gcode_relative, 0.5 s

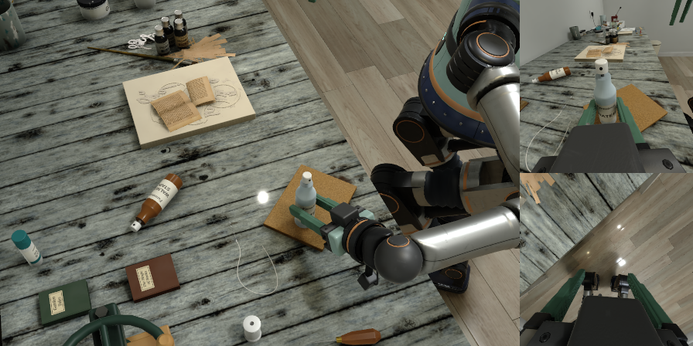R 446 29 870, 0 0 -100, 0 -100 0, 80. L 245 590 822, 79 -44 -44, -49 -87 -1, 35. Camera 59 1125 1633, 28 -55 -79, -90 -43 -2

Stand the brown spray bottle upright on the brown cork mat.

T2 G91 G1 X0.0 Y0.0 Z0.0 A0.0 B0.0 C0.0 S54.0
